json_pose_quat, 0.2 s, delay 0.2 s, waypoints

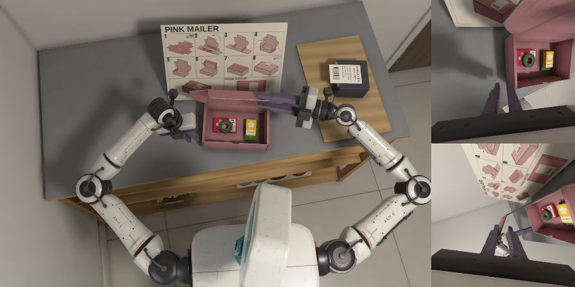R 537 -74 232, 32 93 -16, -46 1 -89, 25. L 481 156 69, -1 -31 -95, -1 -95 31, 18. Base. Camera 12 107 1373, 32 -2 -95, -6 -100 0
{"right": {"position": [0.537, -0.074, 0.232], "rotation": [0.648, -0.704, 0.289, 0.039], "gripper": 0.025}, "left": {"position": [0.481, 0.156, 0.069], "rotation": [0.156, 0.988, -0.007, -0.002], "gripper": 0.018}, "base": [0.000, 0.000, 0.000]}

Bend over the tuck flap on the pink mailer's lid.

{"right": {"position": [0.531, -0.114, 0.251], "rotation": [0.530, -0.714, 0.439, 0.129], "gripper": 0.036}, "left": {"position": [0.490, 0.172, 0.129], "rotation": [0.133, 0.955, 0.265, -0.028], "gripper": 0.036}}
